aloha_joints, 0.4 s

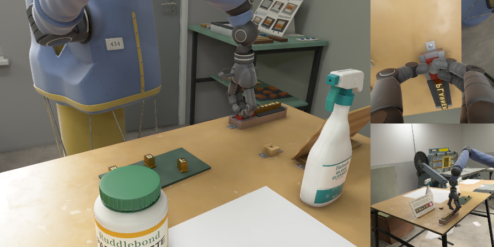R joints 118 12 -110 115 -61 16 44, 613 119 45, 1 9 -100, -87 50 3, 11, tips 0 -17 158, 15 9 157, -15 23 162. Torso joints 588. Base. Camera 1165 -745 456, -62 67 -41, 72 69 2
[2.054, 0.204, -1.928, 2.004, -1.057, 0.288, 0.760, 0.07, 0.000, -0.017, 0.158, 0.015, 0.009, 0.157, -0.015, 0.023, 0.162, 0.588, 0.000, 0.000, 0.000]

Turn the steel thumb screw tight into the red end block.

[2.052, 0.198, -1.927, 1.997, -1.057, 0.289, 0.767, 0.12, 0.000, -0.021, 0.158, 0.015, 0.013, 0.157, -0.015, 0.027, 0.162, 0.588, 0.000, 0.000, 0.000]
